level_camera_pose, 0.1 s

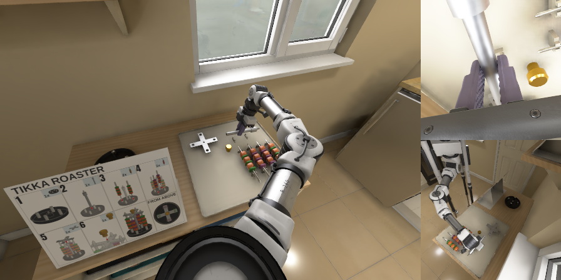R 149 593 609, -26 96 -9, 24 -2 -97, 17. Base. Head 8 47. Camera 656, 0 73 68, 100 0 0
R537648402474596491524498403017 B500500500 E500500

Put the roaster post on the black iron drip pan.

R525643398469594488499487401001
